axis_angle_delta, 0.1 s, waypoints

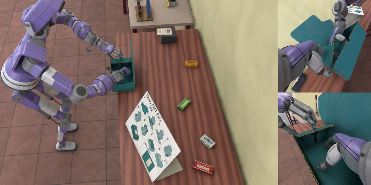R 543 19 805, -26 46 -85, 82 57 6, 68, tips 15 5 125, 21 88 126, 4 88 125, -11 89 121. L 516 113 874, 50 -9 -86, -69 56 -46, 69, tips 15 -5 125, 21 -90 125, 4 -88 125, -13 -89 121. Base. Camera 593 -1410 2399, 3 62 -79, 100 -8 -2

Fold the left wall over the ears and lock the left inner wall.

right position: -0.4 0.0 -0.9; rotation: 0.18 0.45 0.87 3.1; gripper: 6.9; thumb: 0.0 0.0 -0.1; index: 0.0 0.1 -0.1; middle: 0.0 0.0 0.0; ring: -0.4 -0.1 0.2
left position: 1.1 -0.8 -0.8; rotation: 0.35 0.36 -0.86 9.8; gripper: 6.9; thumb: 0.0 -0.1 0.0; index: 0.1 0.0 0.0; middle: 0.0 0.0 0.0; ring: 0.0 0.0 0.0
base: 0.0 0.0 0.0
